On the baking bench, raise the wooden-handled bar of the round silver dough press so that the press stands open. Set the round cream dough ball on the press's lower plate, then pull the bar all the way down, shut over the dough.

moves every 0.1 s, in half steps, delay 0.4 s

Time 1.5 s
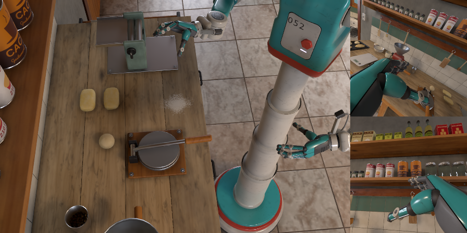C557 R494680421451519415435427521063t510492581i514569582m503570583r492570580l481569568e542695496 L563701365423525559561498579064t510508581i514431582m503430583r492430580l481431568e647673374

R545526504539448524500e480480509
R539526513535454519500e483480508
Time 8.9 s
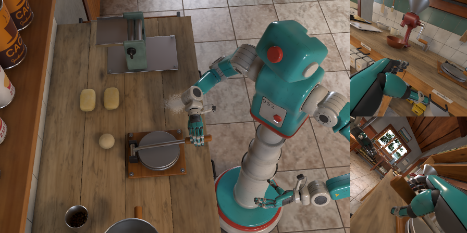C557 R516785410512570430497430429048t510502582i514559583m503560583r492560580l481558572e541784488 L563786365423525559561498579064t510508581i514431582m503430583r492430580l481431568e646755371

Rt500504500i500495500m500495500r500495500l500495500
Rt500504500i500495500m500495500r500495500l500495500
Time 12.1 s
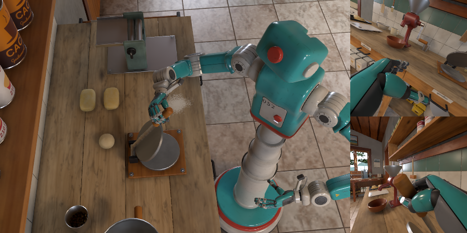C557 R486744406537532413427452451001t510523581i514535582m503533581r491537580l482543572e515770482 L563786365423525559561498579064t510508581i514431582m503430583r492430580l481431568e646755371

R434490499505514470500
R445494501504512474500
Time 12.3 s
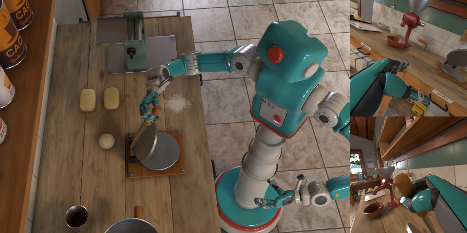C557 R479741405536528411419462455001t510524580i514535582m503533582r491537580l482544572e511766481 L563786365423525559561498579064t510508581i514431582m503430583r492430580l481431568e646755371

R454498502503510480500
R465500504502508485500t504524488m500500499r501495498l500497500
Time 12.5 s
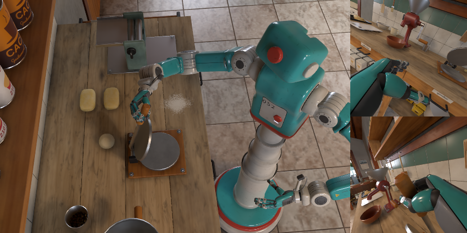C557 R473739405535524410414470459000t510524580i514535582m503533582r491537580l482544572e508762479 L563786365423525559561498579064t510508581i514431582m503430583r492430580l481431568e646755371

R475500506502506489500
R489502507501502494500
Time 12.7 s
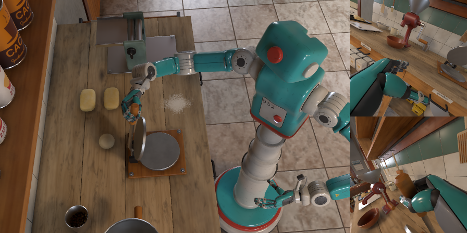C557 R466738404534522408409481462000t510524580i514535582m503532582r492536580l483544572e505759475 L563786365423525559561498579064t510508581i514431582m503430583r492430580l481431568e646755371

Rl500496499
R500500507
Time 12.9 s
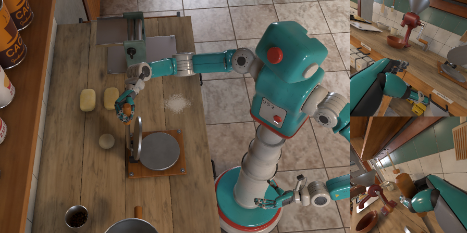C557 R460737404532519407407490466000t510524580i514534582m503532581r492536580l483543572e504758473 L563786365423525559561498579064t510508581i514431582m503430583r492430580l481431568e646755371

hold
Ri498482490m500500501l500496499
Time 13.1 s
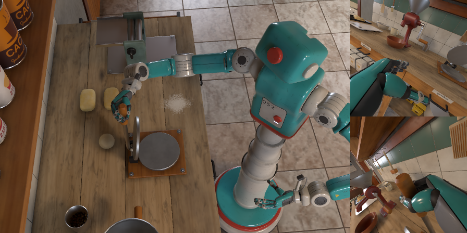C557 R458737403531519407406493467000t510524580i514534582m503532581r492535580l482543572e503757471 L563786365423525559561498579064t510508581i514431582m503430583r492430580l481431568e647755371

R502502508t501513496i499490496r500498499l500498500
Rt499500500i500500501m500500499r500500501l501500500
R500502512502502501500t500498500i500502500m500502499r500502500l500502500
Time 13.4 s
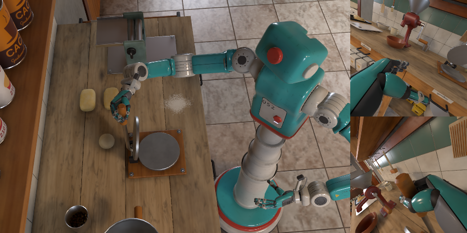C557 R458737403531518407406494467000t510524580i514534582m503532581r492535580l482543572e503756470 L563786365423525559561498579064t510508581i514431582m503430583r492430580l481431568e647755371

R499500516t500497499i500503499m500504499r500504500l500503500
R496500526503502502500t500491500i500511498m500511500r500513499l500507500
R491502537508504503500t500476500i501525498m500526500r500525498l498520497
R485510550511508505500t500468498i499536497m501535498r500530497l498521496
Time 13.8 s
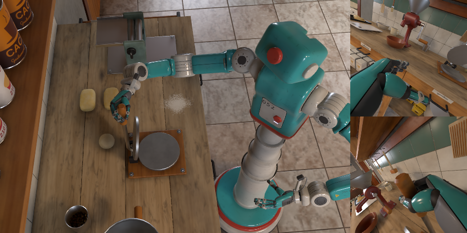C557 R457737404531518407406494467002t510522581i514536583m503533581r492536580l482544572e503756471 L563786365423525559561498579064t510508581i514431582m503430583r492430580l481431568e647755371

R480524556515512507500i499523499r500520499l499516495
R475540555518518509500t500490498i499509499m500513499r500508500
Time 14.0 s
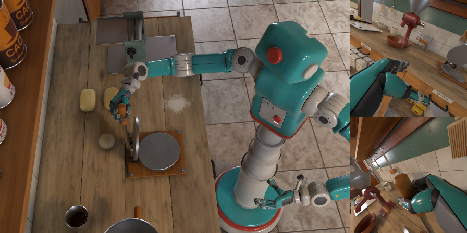C557 R457737404530519407405494468008t510520581i514538583m503536581r492539581l483545572e503756471 L563786365423525559561498579064t510508581i514431582m503430583r492430580l481431568e647755371

R472556553522520509500t500502501m499500501r500502501
R472570549524522510500r500500501
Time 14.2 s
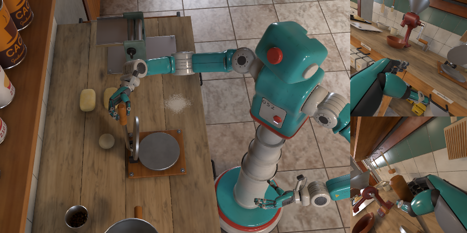C557 R456737408529521407405494469026t510511582i515548582m503547582r492550581l482553572e503755473 L563786365423525559561498579064t510508581i514431582m503430583r492430580l481431568e647755371

R474578542525524513500m500498501
R476584539527524514500
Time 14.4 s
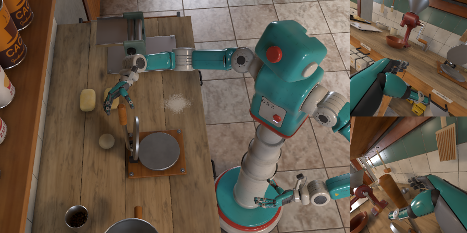C557 R453739414524526407404494473063t510490580i514572581m503570582r492569579l481567569e504755476 L563786366423525559561498579064t510508581i514431582m503430583r492430580l481431568e646755371

R476586535526524511500e510508514
R475582532525524509500
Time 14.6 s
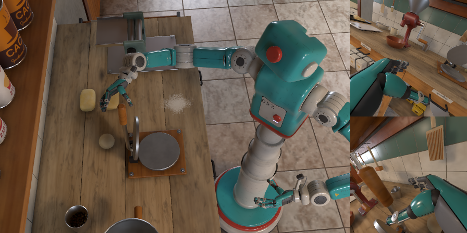C557 R450745419517534407402492480063t510489580i514569582m503572582r492570580l482567569e505755480 L563786366423525559561498579064t510508581i514431582m503430583r492430580l481431568e646755371

R476578527525524509500
R478566520526524504500
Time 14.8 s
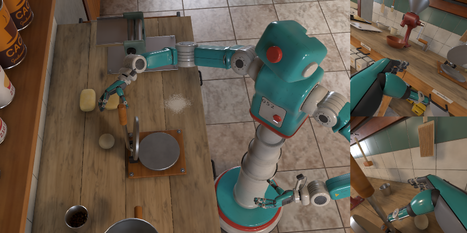C557 R446754424507543410401489487063t510492581i514567583m502570583r492570580l482567569e507756483 L563786366423525559561498579064t510508581i514431582m503430583r492430580l481431568e646755371

R483548508524524496500
R486538496520522491500
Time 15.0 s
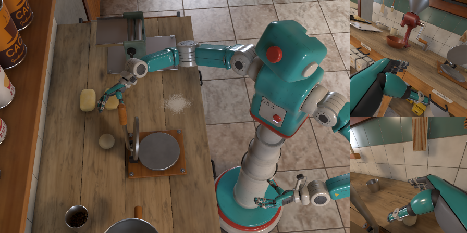C557 R443763428497551414401486495063t510492581i514567583m503570583r492570581l482567569e508757484 L563786366423525559561498579064t510508581i514431582m503430583r492430580l481431568e646755371

R489540484516520493500
R493540477514514497500
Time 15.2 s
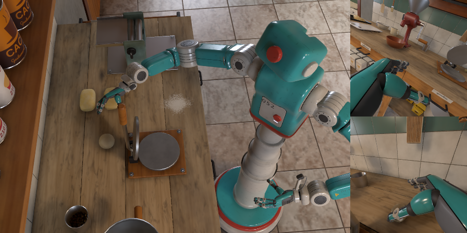C557 R441770430491557418401484500063t510492581i514567583m503570583r492570581l482567569e509758484 L563786366423525559561498579064t510508581i514431582m503430583r492430580l481431568e646755371

R497536479510508499500
R498524487507504500500
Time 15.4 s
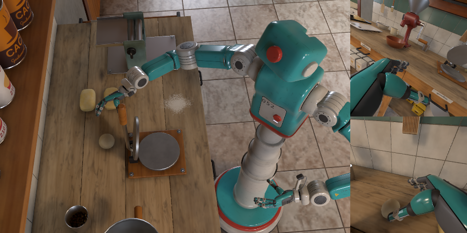C557 R438778432482565427402484509063t510492581i514567583m503570583r492570581l482567568e508759483 L563786366423525559561498579064t510508581i514431582m503430583r492430580l481431568e646755371

R500510496
hold
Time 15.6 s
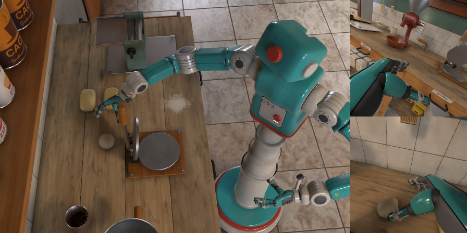C557 R436782430479570432402486515063t510492581i514567583m503570583r492570581l482567568e508762479 L563786366423525559561498579064t510508581i514431582m503430583r492430580l481431568e646755371

hold
R503512495499502502500
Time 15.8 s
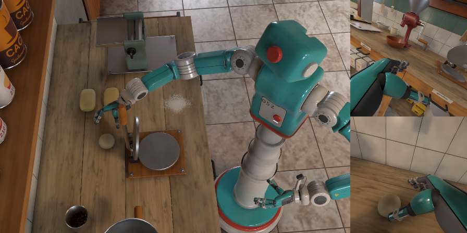C557 R435786428478573435403486518063t510492581i514567583m503570583r492570581l482567568e507764475 L563786365423525559561498579064t510508581i514431582m503430583r492430580l481431568e646755371

R503526488
R499534483
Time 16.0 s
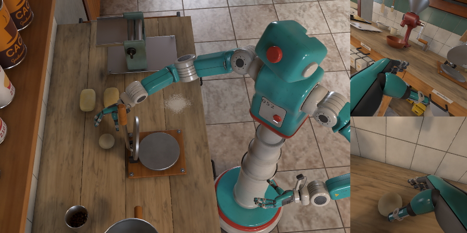C557 R435788427477574437403486519063t510492581i514567583m503570583r492570581l482567568e507764473 L563786366423525559561498579064t510508581i514431582m503430583r492430580l481431568e646755371

R496536481
R497536482
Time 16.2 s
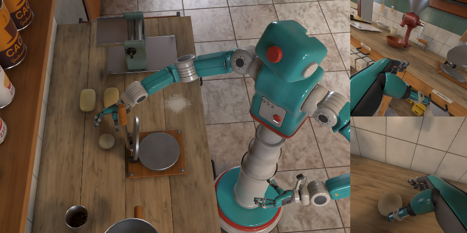C557 R435788427477574437403486518063t510492581i514567583m503570583r492570581l482567568e507764473 L563786366423525559561498579064t510508581i514431582m503430583r492430580l481431568e646755371

R498530485
R499522490
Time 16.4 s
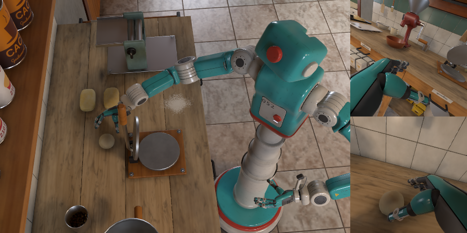C557 R435791426476574437403485519063t510492581i514567583m503570583r492570581l482567568e508766471 L563786366423525559561498579064t510508581i514431582m503430583r492430580l481431568e646755371

R500516493
hold
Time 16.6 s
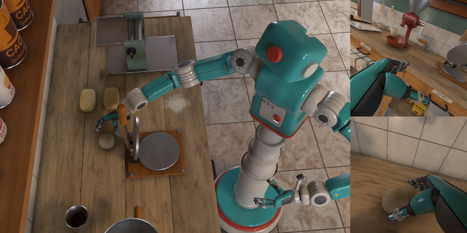C557 R434795424476574437403485519063t510492581i514567583m503570583r492570581l482567568e507767468 L563786366423525559561498579064t510508581i514431582m503430583r492430580l481431568e646755371

hold
R503498502
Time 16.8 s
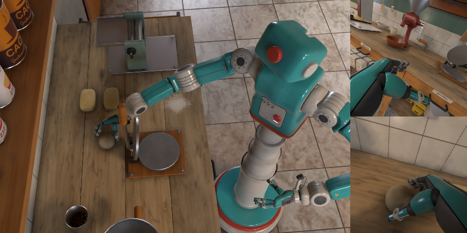C557 R433798422476574437403485519063t510492581i514567583m503570583r492570581l482567568e507768464 L563786365423525559561498579064t510508581i514431582m503430583r492430580l481431568e646755371

hold
hold
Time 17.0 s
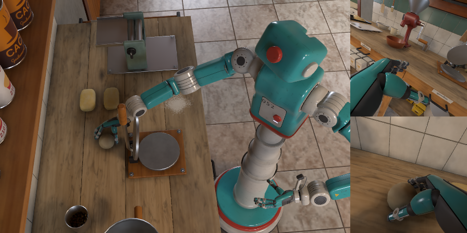C557 R433800421476574437403485519063t510492581i514567583m503570583r492570581l482567568e507767462 L563786365423525559561498579064t510508581i514431582m503430583r492430580l481431568e646755371

Rt500507501i500498500m500495500r500495500l500495502
R503500502
Ri500498500m500495500l500495502
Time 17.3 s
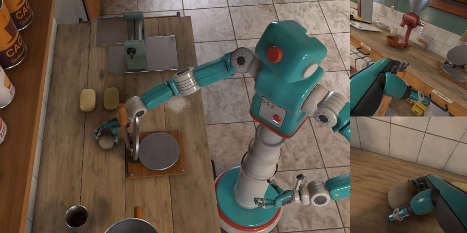C557 R433801421476574437403485519063t510492581i514567583m503570583r492570581l482567568e507767461 L563786366423525559561498579064t510508581i514431582m503430583r492430580l481431568e646755371

Rt500505500i500499499m500495500r499496500l500494501
Rt500504500i500501499m500495500r499496500
Rt500499500i500505499m500495500r500496500l499496500
